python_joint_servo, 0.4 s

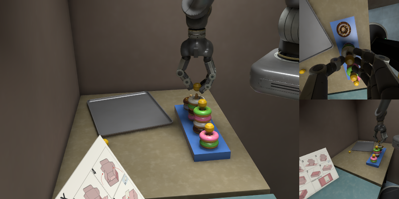R joints -72 15 -52 141 -148 -38 -15, 362 126 172, -2 -1 -100, -89 -45 2, 25, tips 0 -24 175, 30 20 177, 0 24 178, -30 20 177. Torso joints 809. Camera -207 1144 629, 56 -72 -40, -80 -60 -3
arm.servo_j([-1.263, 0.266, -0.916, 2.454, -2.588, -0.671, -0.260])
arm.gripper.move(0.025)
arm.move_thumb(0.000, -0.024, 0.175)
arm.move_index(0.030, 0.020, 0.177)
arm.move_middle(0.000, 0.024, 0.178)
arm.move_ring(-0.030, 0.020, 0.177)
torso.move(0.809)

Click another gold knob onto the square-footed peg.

arm.servo_j([-1.188, 0.330, -0.846, 2.445, -2.509, -0.646, -0.345])
arm.gripper.move(0.010)
arm.move_thumb(0.000, -0.020, 0.174)
arm.move_index(0.030, 0.021, 0.177)
arm.move_middle(0.000, 0.017, 0.176)
